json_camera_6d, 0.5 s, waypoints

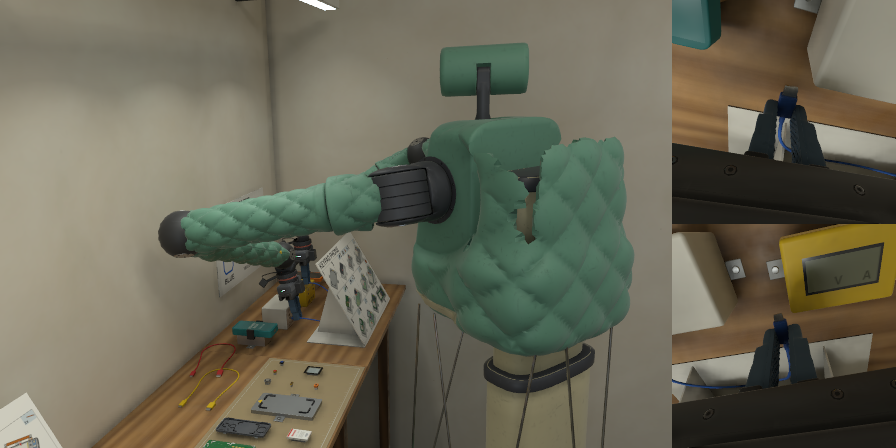R -107 205 2112, 10 97 21, 22 -23 95, 11. L -128 302 1916, 23 96 17, 27 -23 93, 15. Base. Camera 791, -3 -97 -23
{"right": {"position": [-0.107, 0.205, 2.112], "rotation": [-0.969, 0.051, 0.242, 0.225, -0.232, 0.947], "gripper": 0.011}, "left": {"position": [-0.128, 0.302, 1.916], "rotation": [-0.934, 0.166, 0.315, 0.274, -0.233, 0.933], "gripper": 0.015}, "base": [0.000, 0.000, 0.000]}

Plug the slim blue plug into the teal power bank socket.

{"right": {"position": [-0.107, 0.205, 2.112], "rotation": [-0.972, 0.053, 0.229, 0.212, -0.231, 0.950], "gripper": 0.000}, "left": {"position": [-0.126, 0.301, 1.953], "rotation": [-0.935, 0.177, 0.308, 0.265, -0.233, 0.936], "gripper": 0.000}, "base": [0.000, 0.000, -0.001]}
